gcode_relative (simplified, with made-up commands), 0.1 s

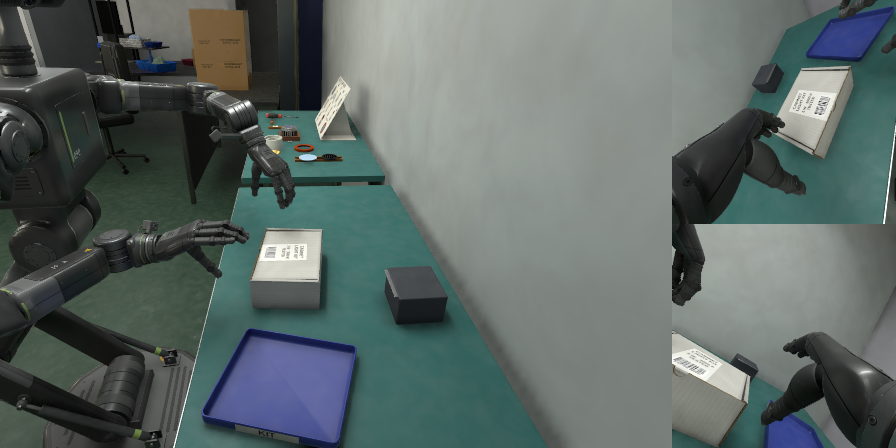R 397 -261 159, 83 -12 -54, 54 -8 84, 96, tips 15 -13 123, 21 102 126, 4 107 125, -12 107 122, -28 104 102. L 491 -12 167, -2 1 -100, -68 74 2, 92, tips 15 7 124, 21 -101 126, 4 -100 126, -12 -97 122, -27 -96 106. Base. Camera 464 -977 616, 19 86 -48, 98 -20 3

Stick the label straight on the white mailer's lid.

T2 G91 G1 X-0.7 Y13.5 Z4.0 A0.0 B0.0 C0.0 S96.0
T2 M100 (index) 0.0 -2.3 -0.1
T2 M100 (little) -0.7 -2.7 -1.7
